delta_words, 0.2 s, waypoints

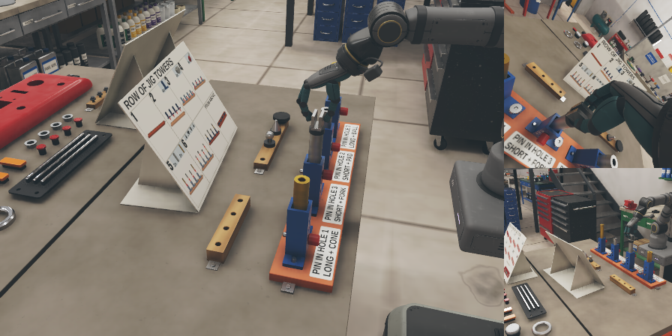R 131 400 815, -1 100 0, -96 -1 29, 22, tips 13 21 104, 18 56 106, 3 56 105. Base. Camera 1521, 0 54 84, 100 0 0

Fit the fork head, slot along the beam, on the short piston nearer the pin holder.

R left 3 up 16 away 9 open 18t500489500i500512500m500511500 B500500500
